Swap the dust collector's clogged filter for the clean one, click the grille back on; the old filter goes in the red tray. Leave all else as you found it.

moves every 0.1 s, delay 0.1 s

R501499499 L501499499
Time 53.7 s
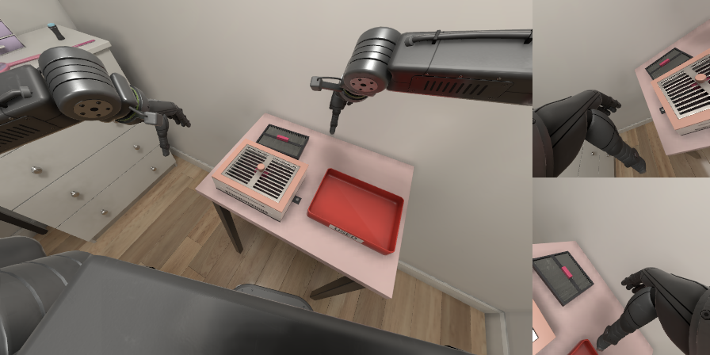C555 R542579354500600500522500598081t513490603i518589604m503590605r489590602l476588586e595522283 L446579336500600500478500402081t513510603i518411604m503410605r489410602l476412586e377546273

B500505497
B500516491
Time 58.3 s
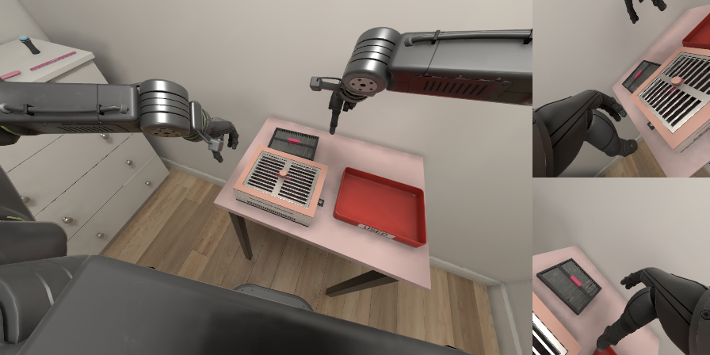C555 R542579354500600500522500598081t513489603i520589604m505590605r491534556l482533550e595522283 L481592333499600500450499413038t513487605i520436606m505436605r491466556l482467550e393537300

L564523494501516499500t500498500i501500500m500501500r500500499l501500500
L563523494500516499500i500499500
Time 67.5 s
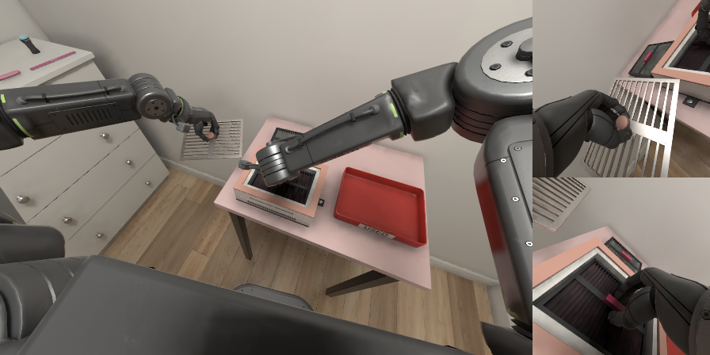C555 R511614331500600500538500593019t513523605i520554606m505555605r491534556l482533550e564527298 L455601360500600500439500421010t514469603i523445605m504449605r492464547l482465543e387542292

Ri500494500m500495500
Rt500505500m500495500
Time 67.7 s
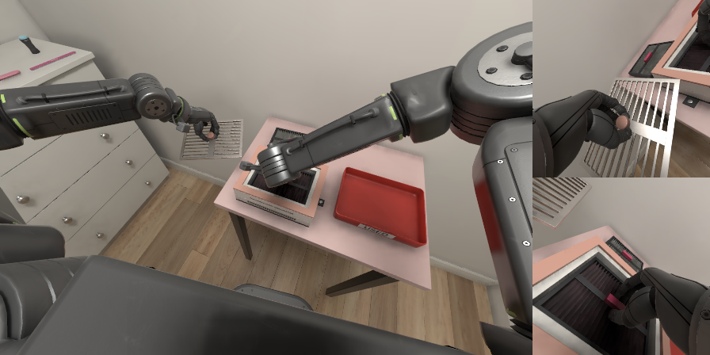C555 R511615331499600500538500593013t513526605i520551606m505552605r491534556l482533550e564528298 L455601360500600500439500421010t514469603i523445605m504449605r492464547l482465543e387542292

Rt500505500i500498499m500495500
Rt500503499i500496499m500499499
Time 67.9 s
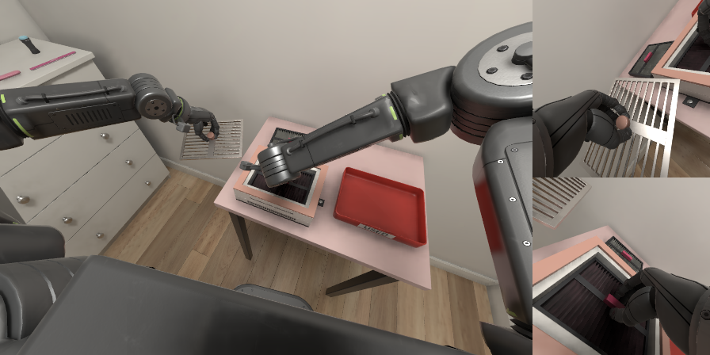C555 R511615331499600500538500593010t513528605i520550606m505550606r491534556l482533550e564528298 L455601360500600500438500421010t514469603i523445605m504449605r492464547l482465543e387542292

Rt500507498i499494498m500497498r500500498l500500499
R500500498t500508497i499493498l500500498
R500496498t500509497i499492498m500495498r500500497
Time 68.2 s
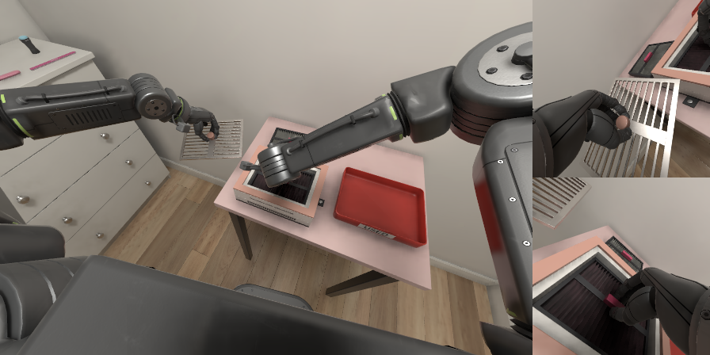C555 R511615331499600500538500593009t513529604i520550606m505550605r491534554l482533549e564528298 L455601360500600500439500421010t514469603i523445605m504449605r492464547l482465543e387542292

R500491498l501500498
R500480498r500500498l501501498
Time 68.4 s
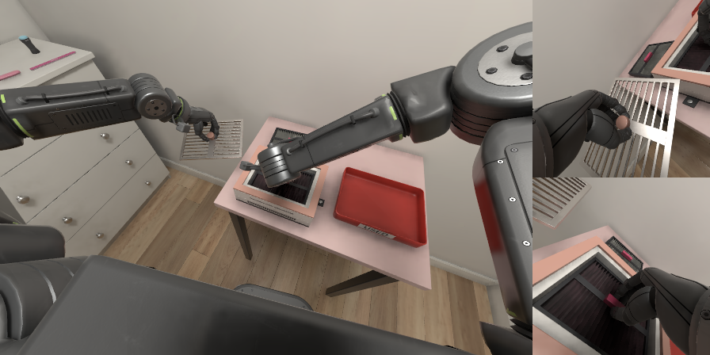C555 R511614331499600500538500593008t513529604i520549606m506550605r492534553l482533548e564527298 L455601360500600500439500421010t514469603i523445605m504449605r492464547l482465543e387542292

R500468498r500500498e504479492
R501465498t501508497r500500498l500500498
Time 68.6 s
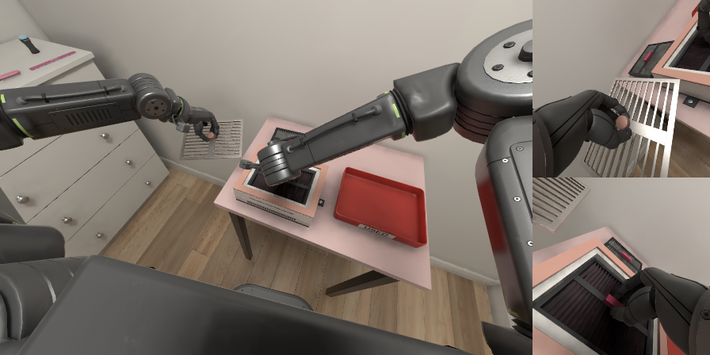C555 R511611331499600500538500593008t513529604i521549606m506549605r492534552l483533547e565524297 L455601360500600500439500421010t514469603i523445605m504449605r492464547l482465543e387542292

R501468498
R501478499m499497499r500500498l500500498
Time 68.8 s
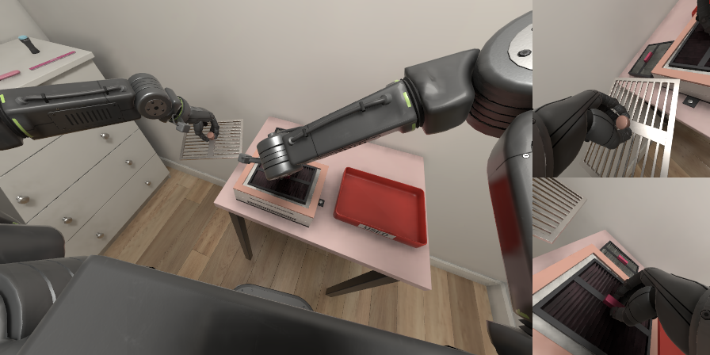C555 R511604331499600500538500593008t513528604i521548606m506549605r492534551l482533545e566521295 L455601360500600500439500421010t514469603i523445605m504449604r492464547l482465543e387542292

hold
R500494499
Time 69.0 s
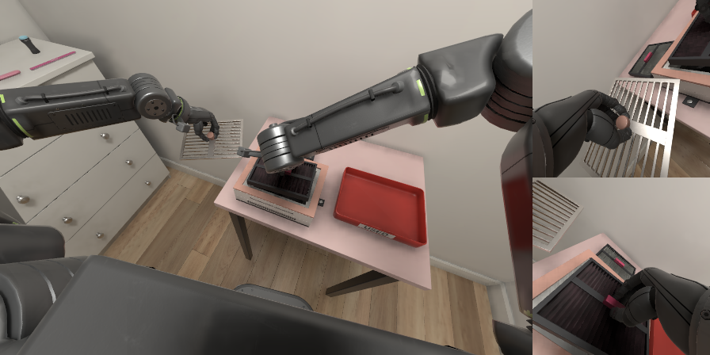C555 R511602331499600500538500593008t513528604i521548606m505549605r492534550l482533545e566519295 L455601360500600500439500421010t514469603i523445605m504449604r492464547l482465543e387542292

Rt502510498r500501498l500501499
hold
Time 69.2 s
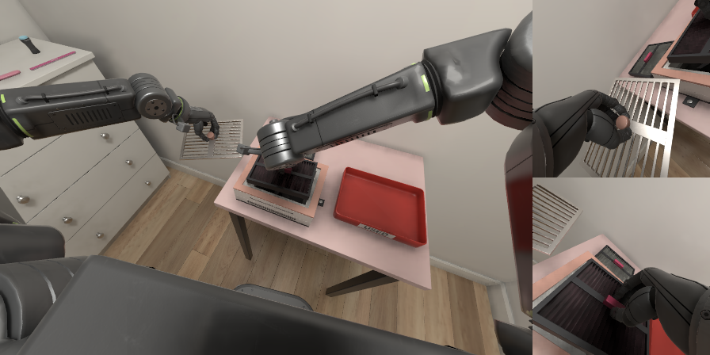C555 R511601331499600500538500593008t513528604i521548606m505549605r492534549l482533544e566519294 L455601360500600500439500421010t514469603i523445605m504449605r492464547l482465543e387542292

hold
R508499497
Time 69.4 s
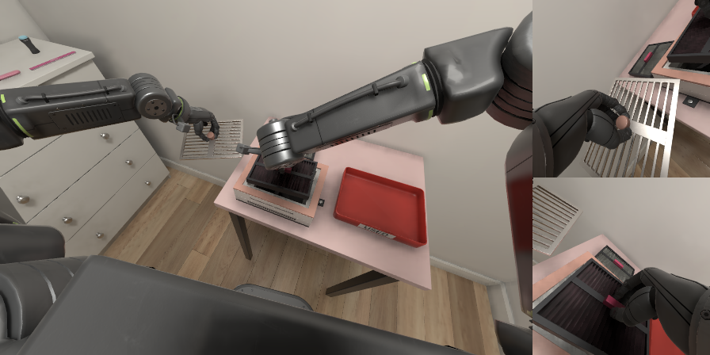C555 R511601331499600500538500593008t513528605i521548606m505549605r492534548l482534543e566519294 L455601360500600500439500421010t514469603i523445605m504449604r492464547l482465543e387542292

R517499496500501500500
R534498492501501500500
